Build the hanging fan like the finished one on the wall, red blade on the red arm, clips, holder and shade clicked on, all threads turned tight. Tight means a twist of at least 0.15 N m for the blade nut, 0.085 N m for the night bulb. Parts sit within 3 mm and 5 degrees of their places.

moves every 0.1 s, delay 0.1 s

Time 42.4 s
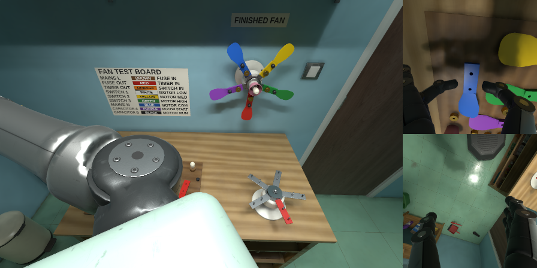C542 R632581221499600499457500590126t500425645i523574647m500574647r477574647e593498159 L397684355500600497508503600041t500530629i523397629m500472631r477397629e396547320 E564542

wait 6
L500500499
L500502499
L500504499
L500505499
L500505499
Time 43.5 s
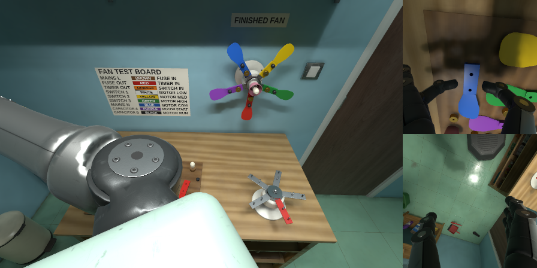C542 R632581221499600499457500590126t500425645i523574647m500574647r477574647e593498159 L397685355500600497508503600041t500530629i523397629m500472631r477397629e396548320 E564542

L500505499
L500505499
L500504499
L500504499
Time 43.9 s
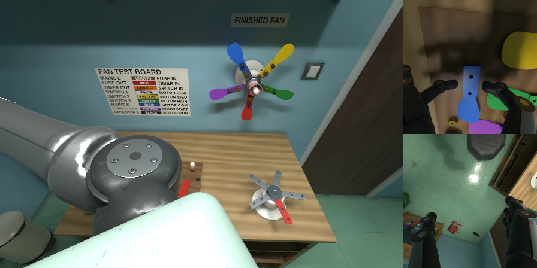C542 R632581221499600499457500590126t500425645i523574647m500574647r477574647e593498159 L397688355500600497508503600041t500530629i523397629m500472631r477397629e396550321 E564542

L500504499
L499504499e499507499
L499505499
L500505499
